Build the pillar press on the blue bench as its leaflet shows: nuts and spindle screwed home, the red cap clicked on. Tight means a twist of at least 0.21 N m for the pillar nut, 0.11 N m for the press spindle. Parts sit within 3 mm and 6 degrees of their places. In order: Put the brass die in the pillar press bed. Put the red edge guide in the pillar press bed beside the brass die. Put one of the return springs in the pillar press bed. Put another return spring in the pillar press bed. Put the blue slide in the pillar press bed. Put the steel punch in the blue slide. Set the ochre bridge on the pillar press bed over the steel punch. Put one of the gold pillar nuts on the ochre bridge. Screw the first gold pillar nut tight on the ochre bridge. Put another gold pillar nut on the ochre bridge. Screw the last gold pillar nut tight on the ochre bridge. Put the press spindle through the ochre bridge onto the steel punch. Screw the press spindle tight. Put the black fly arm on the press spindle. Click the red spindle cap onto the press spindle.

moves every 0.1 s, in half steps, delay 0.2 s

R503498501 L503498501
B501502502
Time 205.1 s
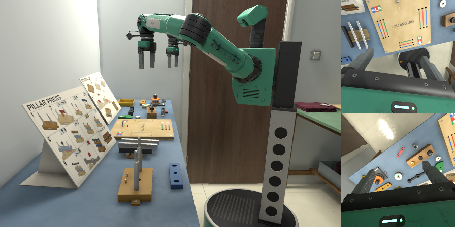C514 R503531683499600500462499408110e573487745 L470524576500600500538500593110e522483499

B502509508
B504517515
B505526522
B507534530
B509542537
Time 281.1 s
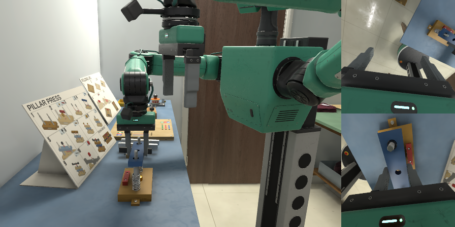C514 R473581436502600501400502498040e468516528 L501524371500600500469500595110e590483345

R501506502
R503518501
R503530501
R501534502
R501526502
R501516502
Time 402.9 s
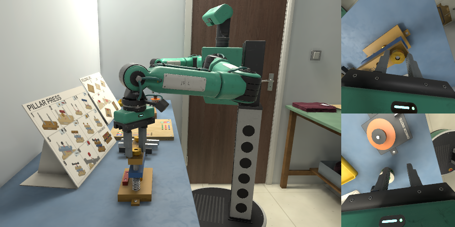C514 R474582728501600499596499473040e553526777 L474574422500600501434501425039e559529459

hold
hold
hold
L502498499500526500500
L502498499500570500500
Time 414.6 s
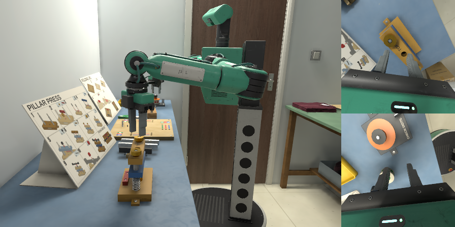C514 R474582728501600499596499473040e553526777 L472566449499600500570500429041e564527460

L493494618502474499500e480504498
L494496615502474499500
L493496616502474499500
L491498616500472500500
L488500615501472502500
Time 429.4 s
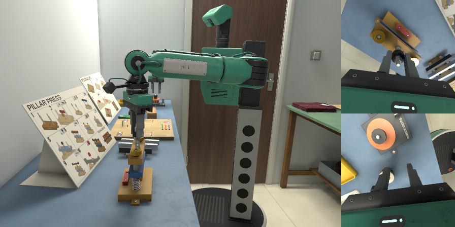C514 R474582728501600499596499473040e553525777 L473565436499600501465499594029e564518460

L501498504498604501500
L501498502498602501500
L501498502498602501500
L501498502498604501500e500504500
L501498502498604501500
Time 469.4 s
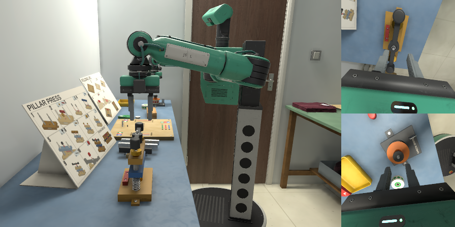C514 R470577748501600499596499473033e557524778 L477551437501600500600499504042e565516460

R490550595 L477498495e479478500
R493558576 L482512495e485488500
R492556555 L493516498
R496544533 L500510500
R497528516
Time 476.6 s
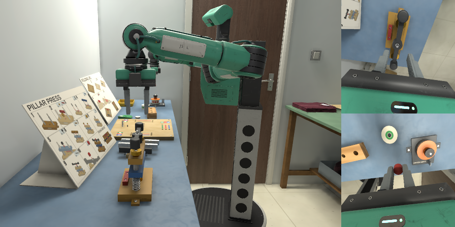C514 R471566720500600500493500600021e546522774 L474548437501600500600499504042e562510460

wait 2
R503500501
B501504505
B501511516
B502518528
B503525538
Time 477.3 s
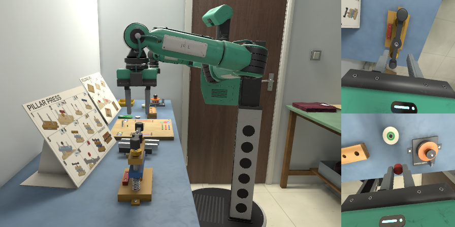C514 R468567716500600499491501600021e542522772 L477548433501600499600499506042e564510458

B504532548
B504538557
B504543564
B504547570
B504550575
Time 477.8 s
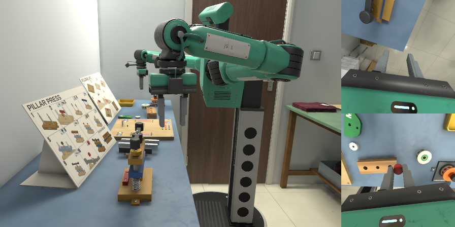C514 R446567675500600500472500596021e508522743 L508548398502600500597499525042e590510440

B504552578
B504553579
B504552578
B504550575
B504547571
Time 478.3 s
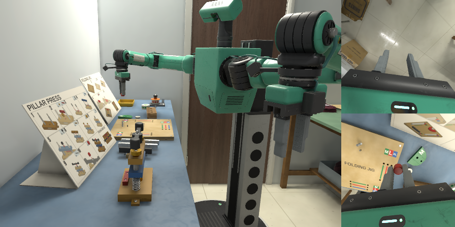C514 R428566605500600500445500584021e468522689 L568549358501600501586499552042e634510422

L502496506498500501500 B504543565
B504538557
B503532548
L499494504 B503526539
B502519529
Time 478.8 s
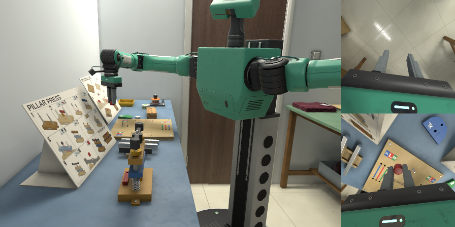C514 R430566548500600500428500569021e448522639 L622549340501600500571499570042e672509417

B501511517
hold
hold
hold
hold
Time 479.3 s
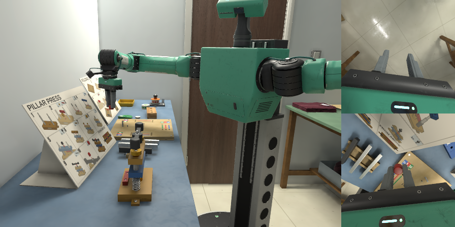C514 R432566534500600500424500565021e445522626 L636548338501600500567499574042e681510418

hold
hold
hold
hold
R503494497
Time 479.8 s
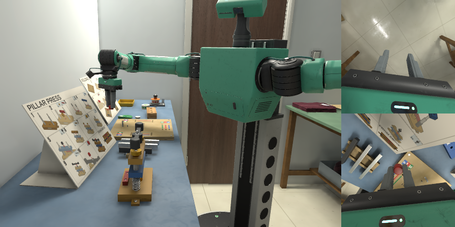C514 R432566534500600500424500565021e445522626 L636549337501600500567499574042e681510417

R510486484
R520482462
R528482443
R536482421
R540480408
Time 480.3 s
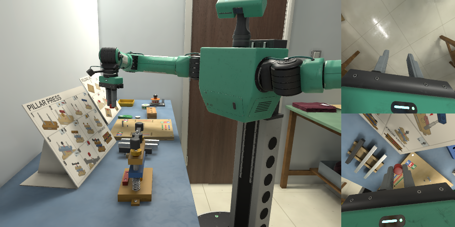C514 R436563526500600500424500565021e442521618 L636548338501600500567499574042e681510417

R544482402
R546484401e483484394
R546484401e490480394
R546484401
R546490401
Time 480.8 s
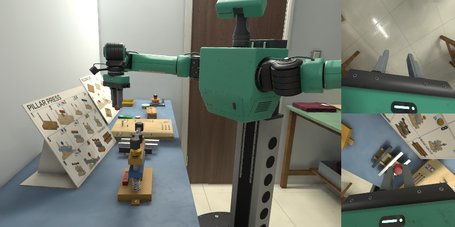C514 R447559499500600500424500565021e437517591 L636549338501600500567499574042e681510417

R544492400
R541490399
R541490399
R543490398
R543492398
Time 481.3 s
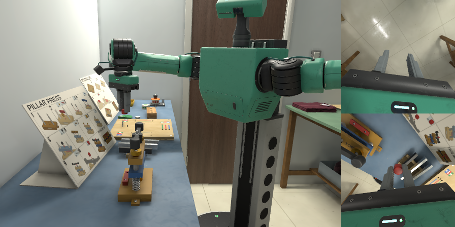C514 R459556471501600500424500565021e440514561 L636549338501600500567499574042e681510418

R544492400
R541494403
R536498415
R528500430
R519502454
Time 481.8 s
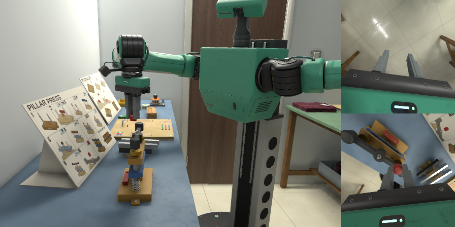C514 R470555444501600500424500565021e451512534 L636549337501600500567499574042e681509418

R511506475
R504504492
hold
hold
hold
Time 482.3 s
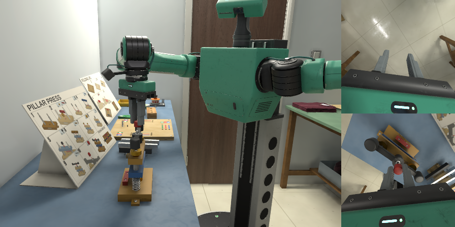C514 R473556436500600500424500565021e455512528 L636548338501600500567499574042e681509418

R498504501
R497510499498500501500
R500512500
R501510504
R501508504
R502506506
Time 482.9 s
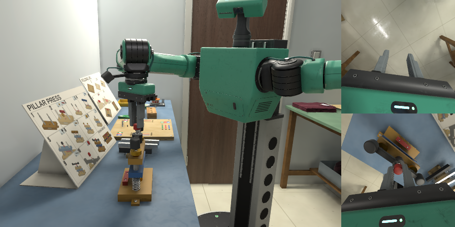C514 R473559436500600499424501565021e455514528 L636548338501600500567499574042e681509418

R502504506
R502504506
R501504504
R501506502
hold
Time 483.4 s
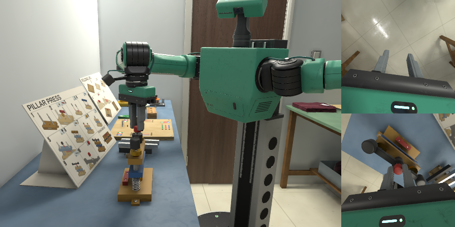C514 R473560436500600498424501565021e455515528 L636548338501600500567499574042e681509418

hold
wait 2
R501502502
R501508504
R501510504
R501512504
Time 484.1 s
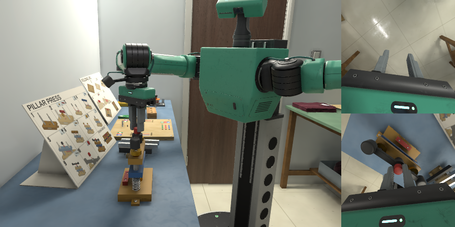C514 R473562436500600499424501565021e455515528 L636548338501600500567499574042e681509418

R501514504
R501512504
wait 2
R501506504
R501502504
R501496504
R501492504
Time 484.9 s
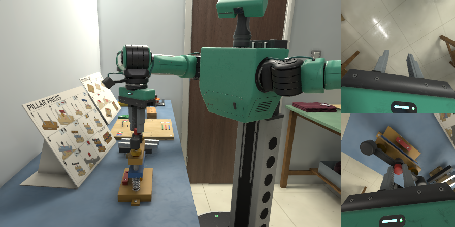C514 R473562436500600499424501565021e455516528 L636549338501600500567499574042e681510418

R501490504
hold
hold
R501494504
R501498504500500500510
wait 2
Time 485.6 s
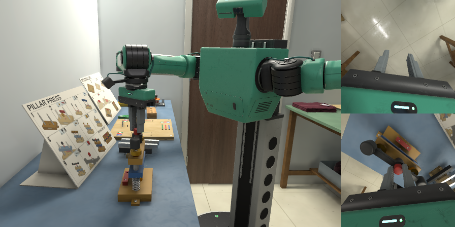C514 R473562436500600499424501565021e455515528 L636548338501600500567499574042e681509418

hold
hold
hold
hold
R501490504
R501478504
